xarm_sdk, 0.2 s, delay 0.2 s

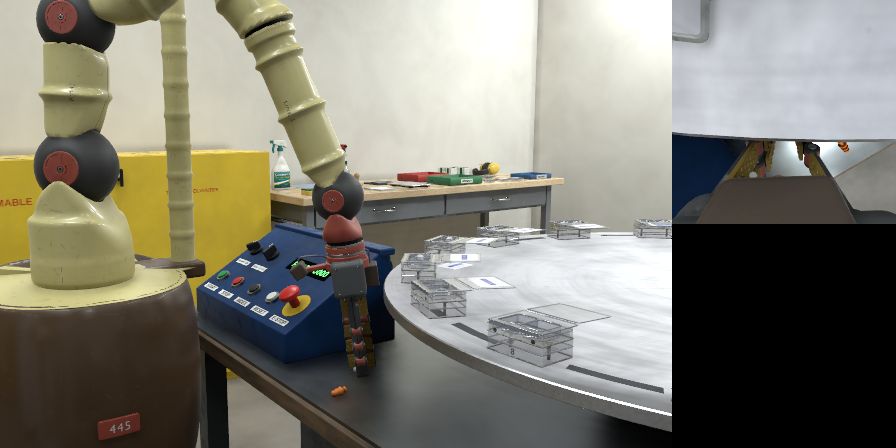R 284 379 22, 4 13 -99, 83 -56 -4, 26. Camera 1151 -231 407, -83 54 -15, 55 84 -1
arm.set_servo_cartesian([283.7, 378.6, 22.1, -177.6, -7.5, 55.5])
arm.set_gripper_position(166)

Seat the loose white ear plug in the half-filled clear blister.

arm.set_servo_cartesian([284.3, 379.0, 20.2, -177.9, -7.8, 55.5])
arm.set_gripper_position(102)
